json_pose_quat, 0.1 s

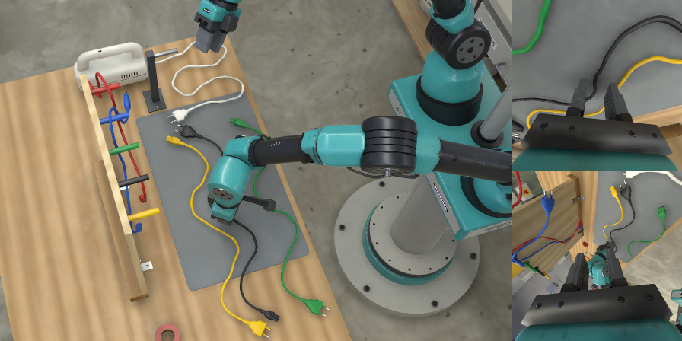R 671 -295 303, 47 43 -77, -75 -26 -61, 30. L 715 21 33, -1 0 -100, 63 78 0, 30. Camera 957 691 1676, -19 -41 -89, -95 31 5
{"right": {"position": [0.671, -0.295, 0.303], "rotation": [0.329, -0.788, 0.513, -0.085], "gripper": 0.030}, "left": {"position": [0.715, 0.021, 0.033], "rotation": [0.003, -0.332, -0.943, -0.001], "gripper": 0.030}}

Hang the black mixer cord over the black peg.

{"right": {"position": [0.671, -0.294, 0.302], "rotation": [0.328, -0.789, 0.513, -0.081]}}
